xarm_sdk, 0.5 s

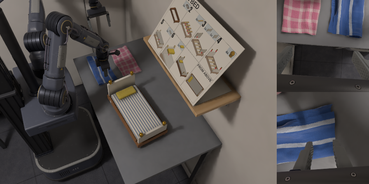R 375 -9 829, 0 0 -100, -7 -100 0, 35. L 456 276 929, 1 -44 -90, -100 -1 0, 110. Base. Camera 138 -1022 2019, 25 54 -81, 91 -40 1
right.set_servo_cartesian([375.2, -9.5, 828.9, 179.9, 0.1, -3.8])
right.set_gripper_position(273)
left.set_servo_cartesian([456.1, 276.2, 928.9, -179.8, -26.3, -89.8])
left.set_gripper_position(850)
base.move(0.0, 0.0, 0.0)

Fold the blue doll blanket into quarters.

right.set_servo_cartesian([367.8, -9.1, 827.0, 179.8, 0.1, 0.2])
left.set_servo_cartesian([451.6, 281.9, 935.2, -180.0, -27.9, -89.6])
base.move(0.0, -0.1, 0.0)
